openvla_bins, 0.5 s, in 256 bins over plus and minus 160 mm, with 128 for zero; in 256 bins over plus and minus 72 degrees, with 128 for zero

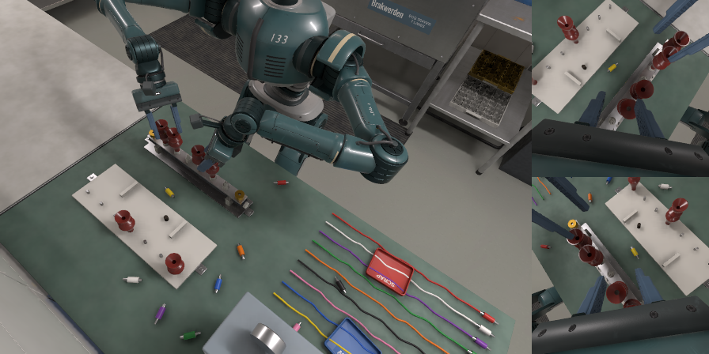R -265 -124 865, 15 87 47, -89 32 -32, 50. L -155 -48 826, -56 39 73, 18 -80 57, 50. Base. Camera 834, 9 -57 -82

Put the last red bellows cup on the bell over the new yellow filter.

99 194 94 128 132 135 115 106 199 92 128 124 122 116 128 128 128
